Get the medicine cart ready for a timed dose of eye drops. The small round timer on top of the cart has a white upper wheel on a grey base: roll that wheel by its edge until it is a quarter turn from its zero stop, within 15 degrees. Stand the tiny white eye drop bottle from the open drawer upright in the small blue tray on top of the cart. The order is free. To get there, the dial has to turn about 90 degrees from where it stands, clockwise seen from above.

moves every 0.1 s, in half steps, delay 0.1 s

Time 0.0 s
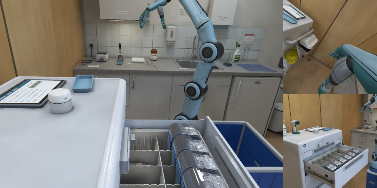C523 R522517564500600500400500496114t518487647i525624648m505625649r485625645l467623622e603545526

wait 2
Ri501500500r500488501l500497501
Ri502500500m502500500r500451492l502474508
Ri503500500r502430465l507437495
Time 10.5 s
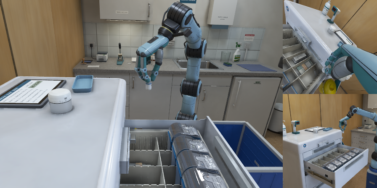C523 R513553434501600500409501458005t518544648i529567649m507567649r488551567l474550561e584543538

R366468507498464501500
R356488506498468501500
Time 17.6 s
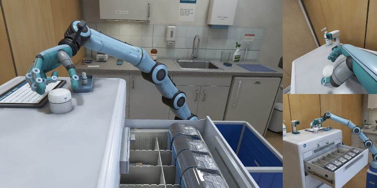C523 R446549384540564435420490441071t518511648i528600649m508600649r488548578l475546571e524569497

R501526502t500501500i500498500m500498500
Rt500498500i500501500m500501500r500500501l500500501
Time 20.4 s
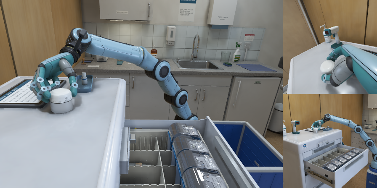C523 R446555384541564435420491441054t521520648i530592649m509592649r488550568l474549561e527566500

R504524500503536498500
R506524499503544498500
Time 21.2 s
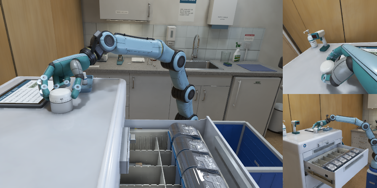C523 R447555385508563423402491483054t522520648i531591649m509592649r488550567l474550561e549554508

R508528493502552496500
R506528491504550495500
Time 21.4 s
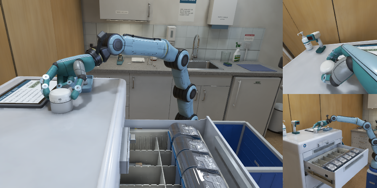C523 R447555385496563422400491498054t522520648i531591649m509592649r488550567l474550561e553553508

R506528491505552497500
R504528491505552497500
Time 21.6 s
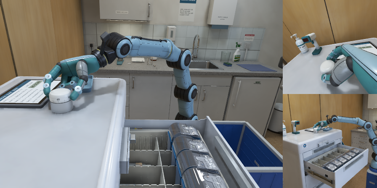C523 R447555385486563423401492512054t522520648i531592649m509592649r488550567l474550561e555552507

R504528491502552496500
R504528491502552496500
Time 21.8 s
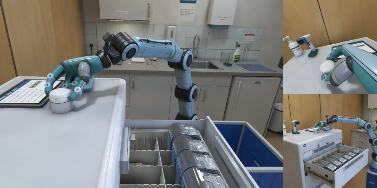C523 R448555385475563427404492525054t522520648i531592649m509592649r488550567l474550561e556553504

R504528491502554496500
R503528489502554496500
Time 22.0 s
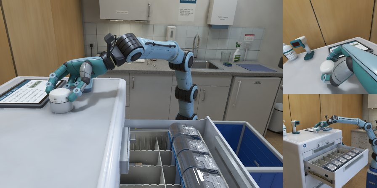C523 R448555385465563430408492539054t522520648i531591649m509592649r488550567l474550561e557554501

R503528489502554496500
R502528487502552496500
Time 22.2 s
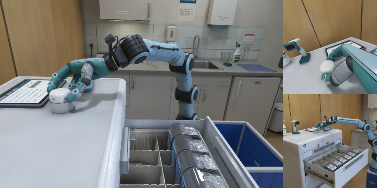C523 R448555385455563436415492552054t522520648i531591649m509592648r488550567l474550561e556556496

R502528487502552496500
R502528487501548497500
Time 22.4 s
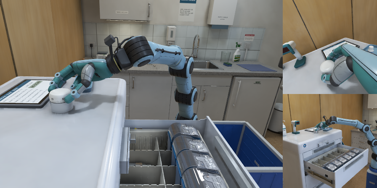C523 R448555385447563443423492564054t522520648i531591649m509592648r488550567l474550561e555559489

R500526488501542497500
R498526489501532497500
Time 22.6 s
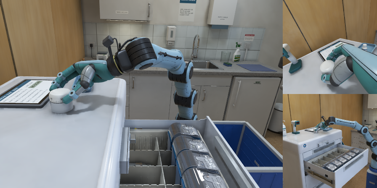C523 R448555384439563451433492574054t522520648i531591649m509592648r488550567l474550561e553564481

hold
hold
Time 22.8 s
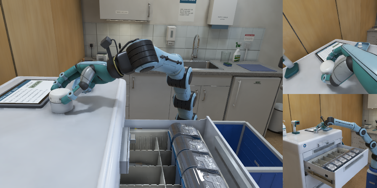C523 R448555384434562457440492580054t522520648i531591649m509591648r488550567l474550561e551568475

hold
R494526494501502495500
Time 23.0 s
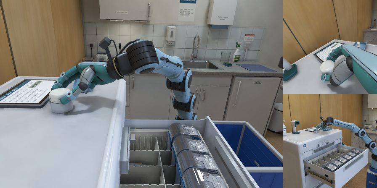C523 R448555384433562460443492582054t522520648i531591649m509591648r488550567l474550561e551570473

hold
hold
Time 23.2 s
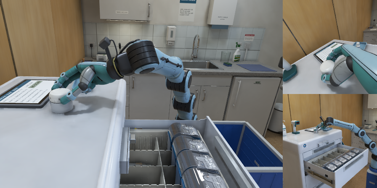C523 R448555384433562460443492582054t522520648i531591649m509591648r488550567l474550561e550570472

hold
R496510498501500497500t499526495i497486498m499487497r500501500
